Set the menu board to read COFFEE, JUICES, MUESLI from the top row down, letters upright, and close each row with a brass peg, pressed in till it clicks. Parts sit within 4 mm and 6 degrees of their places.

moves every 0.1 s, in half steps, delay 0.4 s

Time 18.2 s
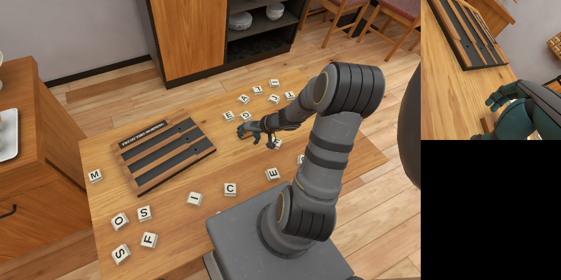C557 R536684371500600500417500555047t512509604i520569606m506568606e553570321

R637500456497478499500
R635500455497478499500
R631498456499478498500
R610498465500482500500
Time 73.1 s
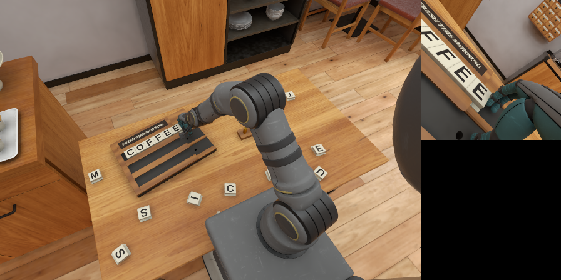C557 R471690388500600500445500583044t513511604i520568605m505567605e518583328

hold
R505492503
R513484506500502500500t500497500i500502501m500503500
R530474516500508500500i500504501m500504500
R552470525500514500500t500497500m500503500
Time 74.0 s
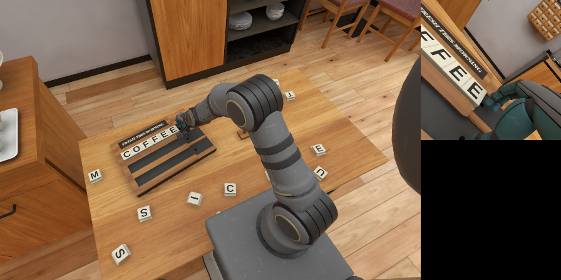C557 R472688387500600500447500585048t513509604i520570606m505570605e516582325

R626500560500540500500
R626500560500540500500
R626500560500540500500
R626500558500542500500
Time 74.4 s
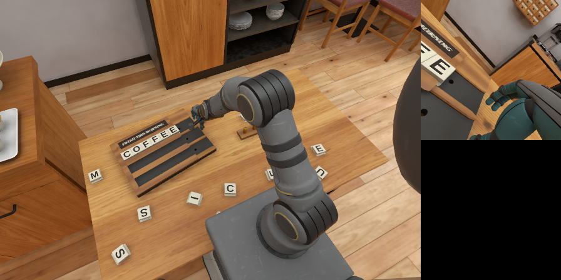C557 R488685395499600500462500593049t513508604i520570605m505570605e521579326

R628500558500542500500
R628500558500542500500
R628500560499540498500
R626498560499540498500
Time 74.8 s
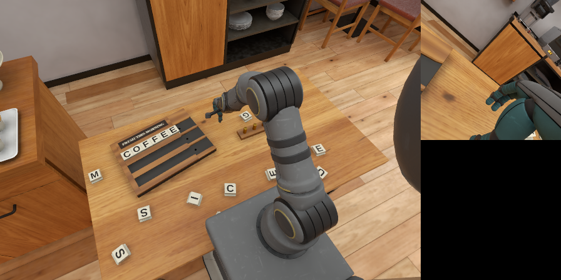C557 R508685405499600500484500599050t513508604i520571605m505570605e526580329

R624498559501540497500
R626498558502540499500
R626500558502540499500
R626500558500540500500
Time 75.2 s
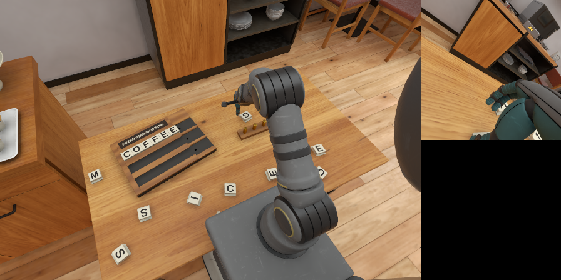C557 R528686415499600500507500600050t513508604i520571605m505570605e529582333

R626500558500540500500
R621498558499540498500e510570539
R601500547501532497500e511566534
R574502535501524497500
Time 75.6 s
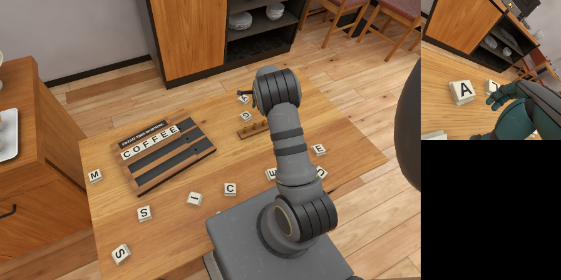C557 R549686424499600500529500596050t513508604i520571605m505570605e531588338

R542502520502514499500
R522502510
hold
hold
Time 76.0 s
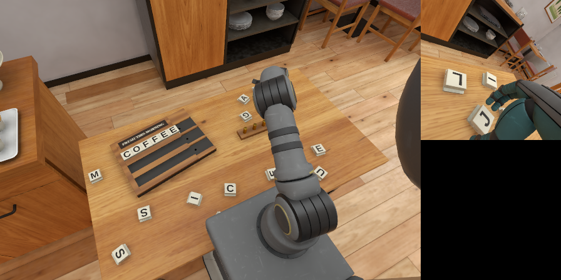C557 R567686433500600499548501588050t513508604i520571605m505570605e534599344

hold
hold
R503516503
R504534505500498500500
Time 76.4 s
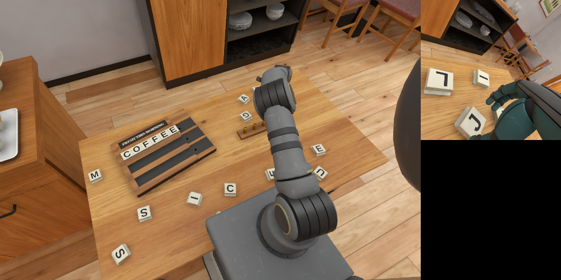C557 R571686435500600500552500585050t513508604i520571605m505570605e535603346

R504544505
R503544503t500503500i500497500m500497500
R501532502t500506500i500495500m500495500
R500524500i500494500
Rt500505500i500495500m500495500
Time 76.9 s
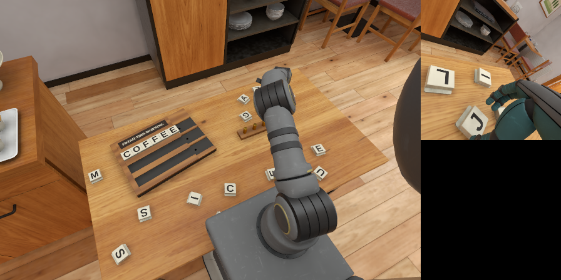C557 R571689435500600500552500586050t513508604i520571605m505570605e535604347

Rt500504500i500495500m500495500
Rt500504500i500495500m500495500
R500498500t500502500i500499500m500499500
R500488500t501509499i499497500m500497499
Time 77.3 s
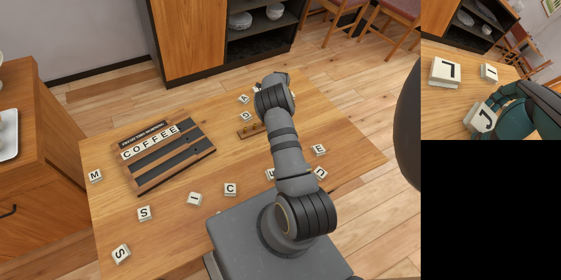C557 R572694436500600500551500586040t513513604i520566605m505566605e536608348

R497474499t501516497i499495499m500495498
R479454488500502500500t501517497i499493499m500494498
R457442476500506500500t501517497i499491499m500491498
R426448459500510500500i499491498
R403464445500512500500
